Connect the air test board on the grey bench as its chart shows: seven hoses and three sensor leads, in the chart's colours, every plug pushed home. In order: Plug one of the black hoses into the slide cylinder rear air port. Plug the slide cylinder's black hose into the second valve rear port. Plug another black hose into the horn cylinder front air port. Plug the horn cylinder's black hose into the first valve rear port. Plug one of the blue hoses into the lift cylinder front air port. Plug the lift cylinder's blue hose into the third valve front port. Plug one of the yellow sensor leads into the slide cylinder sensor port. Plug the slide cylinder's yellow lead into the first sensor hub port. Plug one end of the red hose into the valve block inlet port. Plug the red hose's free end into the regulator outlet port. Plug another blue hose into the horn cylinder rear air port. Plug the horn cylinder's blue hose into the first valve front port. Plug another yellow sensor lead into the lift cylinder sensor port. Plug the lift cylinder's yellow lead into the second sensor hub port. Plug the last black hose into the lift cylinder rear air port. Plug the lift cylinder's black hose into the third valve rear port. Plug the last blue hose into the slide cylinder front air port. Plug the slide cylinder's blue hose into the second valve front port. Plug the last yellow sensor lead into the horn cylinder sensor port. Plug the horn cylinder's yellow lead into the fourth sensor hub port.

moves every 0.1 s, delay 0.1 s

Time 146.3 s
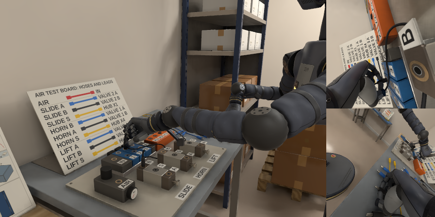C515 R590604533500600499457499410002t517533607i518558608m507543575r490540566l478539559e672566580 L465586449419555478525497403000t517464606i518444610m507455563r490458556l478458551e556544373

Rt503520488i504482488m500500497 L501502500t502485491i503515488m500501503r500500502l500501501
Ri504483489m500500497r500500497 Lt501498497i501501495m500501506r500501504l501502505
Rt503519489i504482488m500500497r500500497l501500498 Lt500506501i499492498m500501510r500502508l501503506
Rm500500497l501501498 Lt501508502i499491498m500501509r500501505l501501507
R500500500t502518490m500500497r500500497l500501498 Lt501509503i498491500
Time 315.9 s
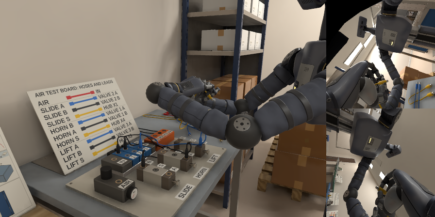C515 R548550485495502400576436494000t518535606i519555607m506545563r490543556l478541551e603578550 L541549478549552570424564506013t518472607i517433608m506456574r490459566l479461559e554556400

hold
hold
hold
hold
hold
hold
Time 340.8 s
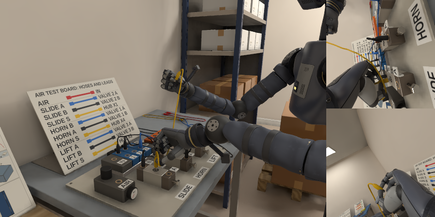C515 R513529464514495401414449491000t518538606i519559608m506545563r490543556l478541551e595577538 L493583411421559482525504403001t517465607i518444609m506454562r489457555l478458550e591551339

L501503499499500500500t502488494i503512493l501501501
Lt502486492i503514491
Lt502483491i503516489
Lt503480488i505519486
L500504499500500499500t503479487i505520485
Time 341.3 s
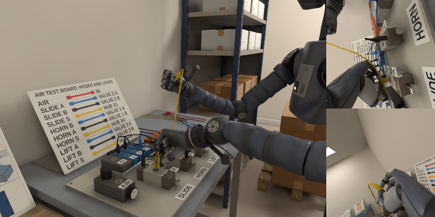C515 R513529464514495401414449491000t518538606i519559608m506545563r490543556l478541551e595577538 L493583411421558482524503403001t517465607i519444609m506454562r489457555l478458551e591552339

L499507498499500498500t503478486i504521484
L499508498i505521484
L500510497
L500512497500500499500
L500513496
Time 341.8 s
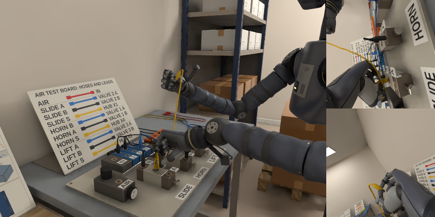C515 R513529464514495401414449491000t518538606i519559608m506545563r490543556l478541551e595577538 L493584411421559482524503403001t516465606i518444609m506454562r489457555l478458551e591552340

R499500499 L500514496
L500516496
hold
hold
L501507497
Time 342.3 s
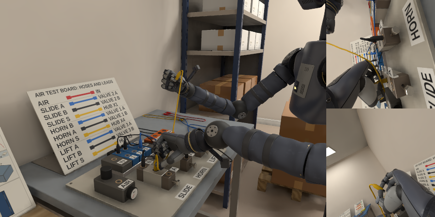C515 R513529464514495401414449491000t518538606i518559608m506545563r490543556l478541551e595577538 L493586411421559483524504403000t515464606i518443609m506454562r489457555l478458551e592552340

L500503498
L500500500
L500497501
hold
hold
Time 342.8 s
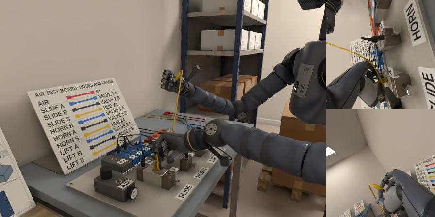C515 R513529464514495401414449491000t518538606i518559608m506545563r490543556l478541551e595577538 L493586411422560482525503403000t516464607i518444609m506454562r489457555l478458551e591552340

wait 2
Rt503519487i504481486 L501497500
L502496501
hold
Lt504479487i505521485
Lt503481488i504519486
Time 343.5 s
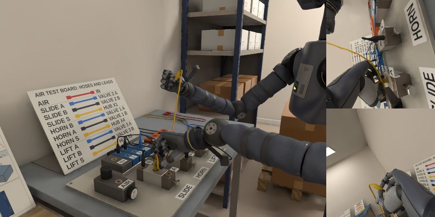C515 R512529464514495401414450491000t518538606i519559608m506545563r490543556l478541551e595577538 L493585411422560482525503403000t517464607i518444609m506454562r489457555l478458551e591552340

Lt503483490i504517488
Lt503484491i504516489
L502499501t503482489i504518487
L502501501
Lt502487493i503512491m500501503r500501502l500501501
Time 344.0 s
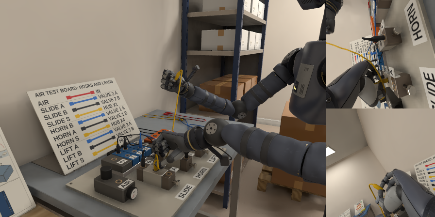C515 R513529464514495401414450491000t518538606i519559608m506545563r490543556l478541551e595577538 L493585411422559482524503403000t517465607i518444610m506454562r489457555l478458551e591552340

Lt501498498i500500496m500501506r500502506l501501503
L501501500t501505500i499492498m500503508r500502509l501502507
Lt501507501i499490499m500501508l501501505
Lt501508502i499491500
Lt500507500i499493500m500499503r500500502l500500502
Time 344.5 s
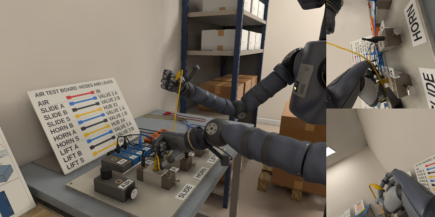C515 R513529464514495401414449491000t518538606i519559608m506545563r490543556l478541551e595577538 L493585412422560482524503403007t518468607i518436608m506457571r490459564l479460557e591552340

Lt500506500m500500502
L501500500500500499500l500500502
L504498501501500495500t499500500i500502500
L507497501502500490500t500494498i501507498m500500498r500500498l501500499
L508496501503500487500t500489496i502511496m500500497r500500497l501500497
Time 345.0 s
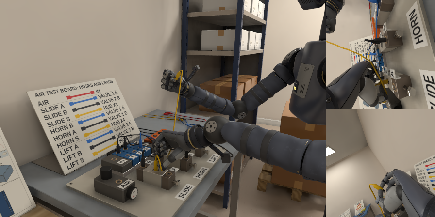C515 R513529464514495401414449491000t518538606i519559608m506545563r490543556l478541551e595577538 L495585412425564483525503403011t518471606i517433607m506457574r490459566l478461559e590551340

L509494502503500486500t501488495i502511495m500500497
L510491504504500485500t501493498i501506498m500500497r500500497l501500498
L511486506504500484500t499509504i498493504m500500502r500500502l500500502
L512475509504501484500i498491505m500500502r500500502l500501502
L512464512504503485500t499511503i499491503l500500502
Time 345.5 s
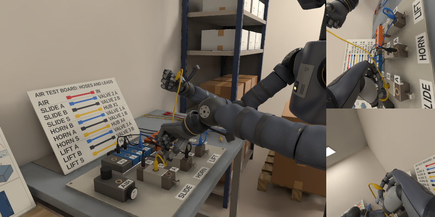C515 R513529464514495401414449491000t518538606i519559608m506545563r490543556l478541551e595577538 L501580414446584487525502403001t518465605i518439606m506457571r490460563l479461557e586545339

L509454512501508491500t500505501m500500502r500500502l500500502
L505449510499513498500
L503447508499515503500e486485505
L502447507499516505500m500499501e486485506
L501450507498517506500
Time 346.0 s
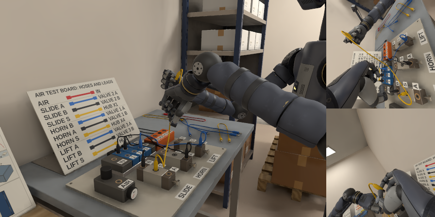C515 R513529464514495401414450491000t518538606i519559608m506545563r490543556l478541551e595577538 L505554420451587498505500400012t518472607i518433608m506457574r490460566l479461560e578539343

L501455508498518507500
L502463508498517507500
L503472508498517506500
Rt503519488 L503481508498517506500
L503489509498517506500
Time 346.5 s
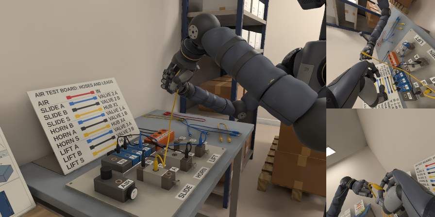C515 R513529464514495401414449491000t518538606i519559608m506545563r490543556l478541551e595577538 L506533425442581513472495404013t518472607i518433608m506456575r490460566l479461560e570533348

L504493510498517506500
L504494510499517507500
L504495509499517507500
L504495509498517506500
L504494510498517506500
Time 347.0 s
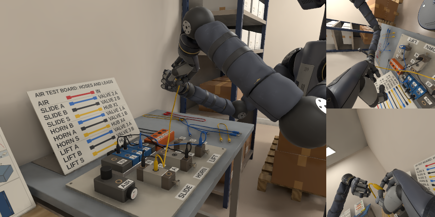C515 R513529464514495401414449491000t518538606i519559608m506545563r490543556l478541551e595577538 L508529431440574530443487419013t518472607i518433608m506456575r490460566l479461560e566534353

L503494510498517507500
L503494510498517507500
L504495510498517506500
L504495510498518506500
L503494509498517507500e491493511
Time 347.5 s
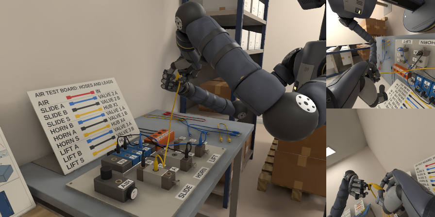C515 R513529464514495401414449491000t518538606i519559608m506545563r490543556l478541551e595577538 L510526437444568548422476442013t518472607i518433608m506456575r490460566l479461560e561533359

L503494510498517507500
L503494510498517506500
L503495510498517506500
L503494511498517507500
L503494515498517507500
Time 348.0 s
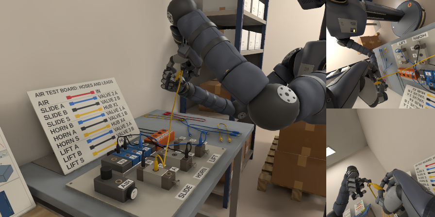C515 R513529464514495401414449491000t518538606i519559608m506545563r490543556l478541551e595577538 L512522443454563563411463472013t518472607i518433608m506456575r490460566l479461560e556530367

L502494520498516506500e490487517
L499496527498510504500e491484516
L497498529e492490517
L498500519500501500500e495496512
hold
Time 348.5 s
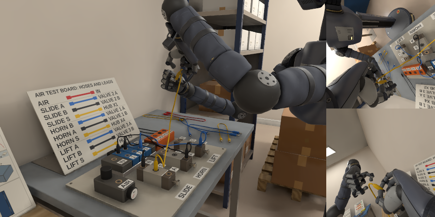C515 R513529464514495401414449491000t518538606i519559608m506545563r490543556l478541551e595577538 L512520456462561569411456490013t518472607i518433608m506456575r490460566l479461560e550524376

hold
hold
hold
hold
L500501501
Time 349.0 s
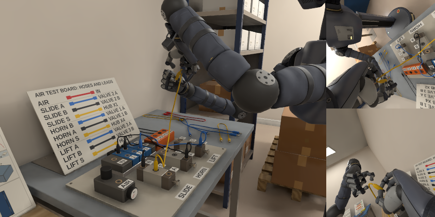C515 R513529464514495401414449491000t518538606i519559608m506545563r490543556l478541551e595577538 L512520456463561570411456490013t518472607i518433608m506456575r490460566l479461560e550524377

hold
hold
L500500500
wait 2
L503507507503501501500
L506513514506502503500
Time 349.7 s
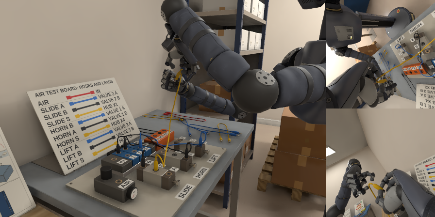C515 R513529464514495401414449491000t518538606i519559608m506545563r490543556l478541551e595577538 L512521457462561570411456490013t518472607i518433608m506456575r490460566l479461560e550524377

L506513519506503503500
L504510521505502502500
Rt504519488i504480485 L502505521503501501500
L500501517i499500501
Rt502520487i504480487 L500499510
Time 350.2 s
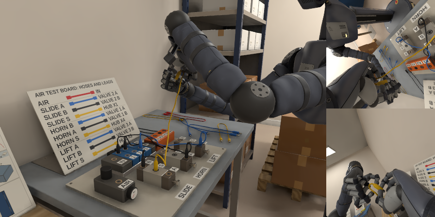C515 R513529464514495401414449491000t519538606i519559608m506545563r490543556l478541551e595577538 L515526467463553576412454490013t518472607i518434607m506456575r490460566l479461560e550531380

hold
hold
hold
Lm500501500
hold
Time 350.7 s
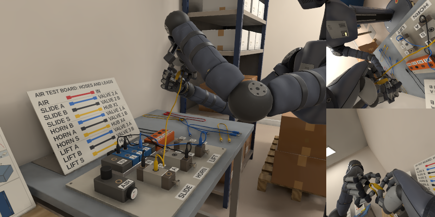C515 R513529464514495401414449491000t519538606i518559608m506545563r490543556l478541551e595577538 L515526469463553576412454490013t518472607i517433608m506456575r490460566l479461560e549530381

hold
hold
R500501499 L500501493
R500502499 L501503487m500500499
R499507498 L500507484
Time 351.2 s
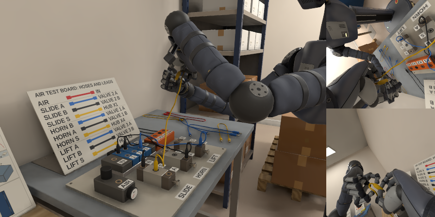C515 R513530464514495401414450491000t519538606i518559608m506545563r490543556l478541551e595577538 L515526467463553576412454490012t518472607i517433608m506457574r490460566l479461560e550531380

R498512496 L500512485
R498515496 L499516488
R498516496 L498517491m500500501
R498515497 L498515494
R498511497 L498511497e503503494
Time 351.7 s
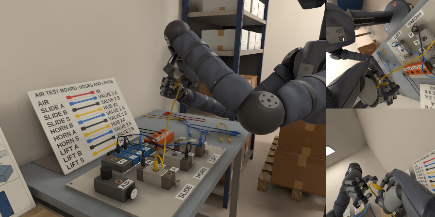C515 R512537462514495401414449491000t518538606i518558608m506545563r490543556l478541551e596579534 L514534460463553576412454489012t518472607i517433608m506457574r490460566l479461560e553535374

R499507499 L499506499
R500502500
hold
hold
L502501503
L503502506499500500500
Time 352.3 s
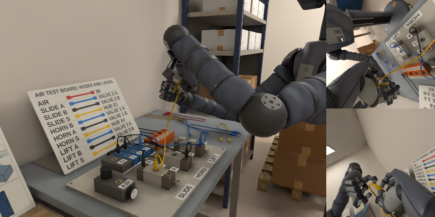C515 R511539461514495401414449491000t518538606i518558608m506544563r490543556l478541551e596581532 L514536460463553576412454489012t518473607i517433608m506457575r490460566l479461560e554536373

L501501510498499500500
L500499513498499500500
L498498513
L496498511m500499500
L497499506
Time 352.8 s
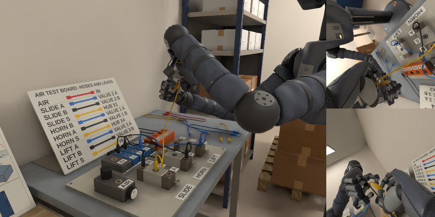C515 R511539462514495401414450491000t519538606i518558608m506545563r490543556l478541551e596581533 L514536465462555574412454490012t518472607i517433608m506457574r490460566l479461560e552535377

L499499502
Lm499500501
hold
hold
L500501501499500500500
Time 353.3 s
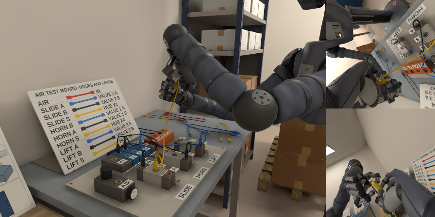C515 R511539462514495401414450491000t519538606i518559608m506545563r490543556l478541551e596581533 L513535466462555575412453490013t518473607i517433608m506456573r490460566l479461560e551535378

Lm500500502
hold
hold
hold
hold
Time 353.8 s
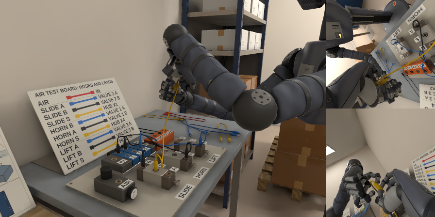C515 R511539462514495401414450491000t519538606i518559608m506545563r490543556l478541551e596581533 L513536466462555574412453490013t518473607i517433608m506456574r490460566l479461560e551535378

Lm501500501
hold
hold
hold
hold
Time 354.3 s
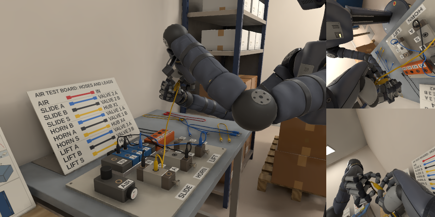C515 R511539461514495401414450491000t519538606i518558608m506545563r490543556l478541551e596581532 L513536466462556574412453490013t518473607i517433608m507456575r490460566l479461560e551535379

Lm499500500
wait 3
L500500500499499500500
L500499500498499500500
L500499501497499500500
L500500501497498499500m500500499
L500500501497498499500
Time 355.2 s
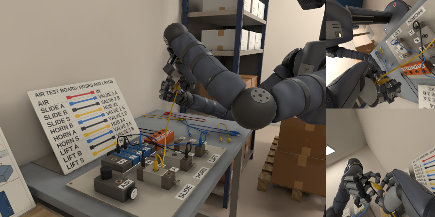C515 R511539461514495401414449491000t519538606i518558608m506545563r490543556l478541551e596581533 L513536466461558572412453490013t518473607i517433608m506456575r490460566l479461560e551534379

L499499501497499500500
L500499501497499500500m500501500
L500500501497498500500
L500500500498499500500
hold
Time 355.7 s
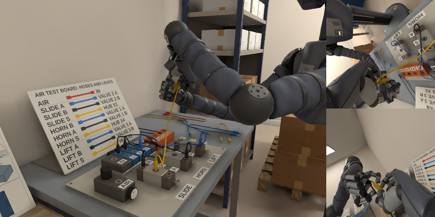C515 R511539461514495401414450491000t519538606i518558608m506545563r490543556l478541551e596581533 L513536467459562567412453490013t518473607i517433608m506457574r490460566l479461560e550532381

Lm501500501
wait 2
Lm500499501
hold
Lm499499501
hold
Lm499500500
